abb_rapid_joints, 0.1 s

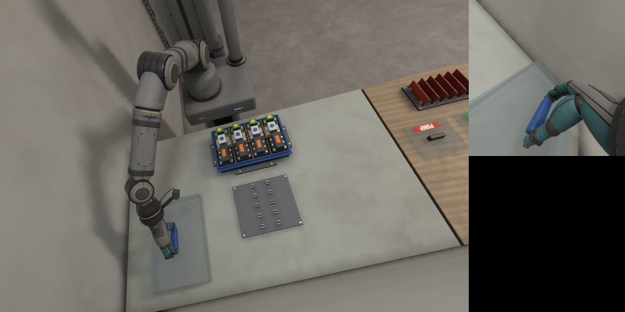R joints 16 51 -11 73 47 28 -56, 627 -185 65, 0 0 -100, 100 -2 0, 71, tips 12 -7 104, 18 75 105, 4 77 105. Torso joints 536. Base. Camera 781 102 773, -48 -6 -87, 19 97 -17
MoveAbsJ [15.8,51.2,-11.4,73.0,47.3,28.0,-56.2], vmax, fine, tool0;
g_MoveTo 70.7;
Set_thumb [12.3,-7.1,104.1];
Set_index [17.5,75.3,105.0];
Set_middle [3.8,77.0,105.2];
Set_torso [535.6];
Set_base [0.0,0.0,0.0];

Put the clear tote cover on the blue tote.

g_MoveTo 52.9;
Set_thumb [13.3,7.6,106.1];
Set_index [17.5,69.5,106.1];
Set_middle [3.8,74.0,105.2];
Set_base [0.0,-0.2,0.0];
